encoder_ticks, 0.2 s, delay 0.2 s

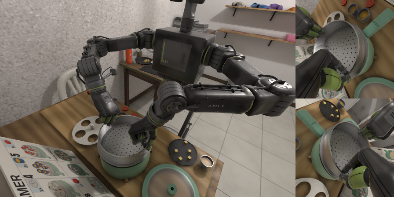R joints 85 24 -83 78 98 -66 -47, 547 -30 968, 18 -12 -98, -6 99 -13, 0, tips 15 41 124, 17 52 126, 6 45 63, -10 42 56, -22 41 51. L joints 90 40 -89 88 95 -69 -43, 533 157 970, 16 30 -94, -7 95 29, 0, tips 16 -41 124, 16 -52 126, 6 -45 63, -10 -43 56, -22 -41 51. Torso joints 426. Base. Camera 772 302 1378, -67 -45 -59, -60 80 8
3014,2323,1103,2932,3162,1298,1511,0,15,41,124,17,52,126,6,45,63,-10,42,56,-22,41,51,3070,2498,1036,3054,3132,1258,1562,0,16,-41,124,16,-52,126,6,-45,63,-10,-43,56,-22,-41,51,426,0,0,2048

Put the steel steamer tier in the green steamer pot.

3001,2324,1100,2933,3152,1309,1508,0,21,80,100,26,11,98,6,45,63,-10,41,57,-21,41,52,3056,2496,1032,3055,3120,1269,1561,0,21,-78,101,26,-12,98,6,-44,63,-10,-43,56,-21,-41,51,426,0,0,2048
